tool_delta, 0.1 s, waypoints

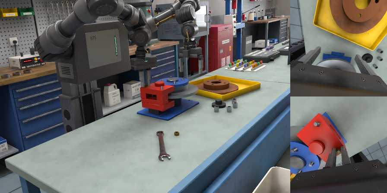R -22 315 1257, 0 100 0, -89 0 -46, 16. L 217 317 1482, 0 100 0, 72 0 -69, 110. Base. Camera 459, -2 29 96, 100 7 0

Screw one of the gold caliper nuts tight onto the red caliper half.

R499499499500500531493 L499500499500498500500 B500500500
